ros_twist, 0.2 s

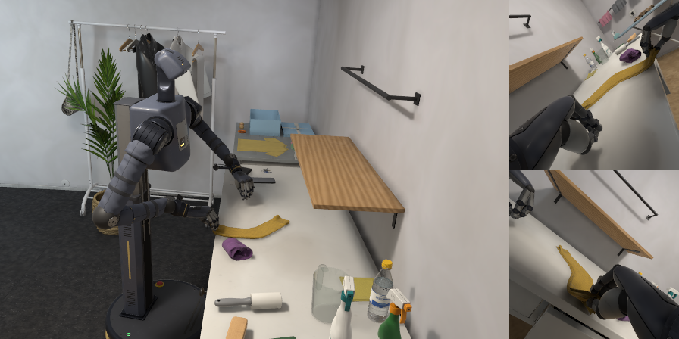R 282 -66 142, 58 10 -81, 80 14 59, 0, tips 15 41 124, 20 55 125, 3 50 126, -13 47 122, -28 49 109. L 350 240 156, 26 -29 -92, -63 68 -39, 0, tips 10 -43 120, 21 -48 125, 3 -51 126, -13 -51 122, -27 -53 109. Base. Camera 683 -1699 1042, -14 93 -35, 98 17 6

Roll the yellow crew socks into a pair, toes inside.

right_twist: {linear: {x: 0.012, y: 0.000, z: 0.022}, angular: {x: -0.11, y: 0.61, z: 0.00}}
right_gripper: {position: 0.000}
right_thumb: {thumb_x: 0.000, thumb_y: 0.000, thumb_z: 0.000}
right_index: {index_x: 0.000, index_y: 0.000, index_z: 0.000}
right_middle: {middle_x: 0.000, middle_y: 0.000, middle_z: 0.000}
right_ring: {ring_x: 0.000, ring_y: 0.000, ring_z: 0.000}
right_little: {little_x: 0.000, little_y: 0.000, little_z: 0.000}
left_twist: {linear: {x: 0.000, y: 0.000, z: 0.000}, angular: {x: 0.00, y: 0.00, z: 0.00}}
left_gripper: {position: 0.000}
left_thumb: {thumb_x: 0.000, thumb_y: 0.000, thumb_z: 0.000}
left_index: {index_x: 0.000, index_y: 0.000, index_z: 0.000}
left_middle: {middle_x: 0.000, middle_y: 0.000, middle_z: 0.000}
left_ring: {ring_x: 0.000, ring_y: 0.000, ring_z: 0.000}
left_little: {little_x: 0.000, little_y: 0.000, little_z: 0.000}
cmd_vel: {linear: {x: 0.000, y: 0.000}, angular: {z: 0.00}}
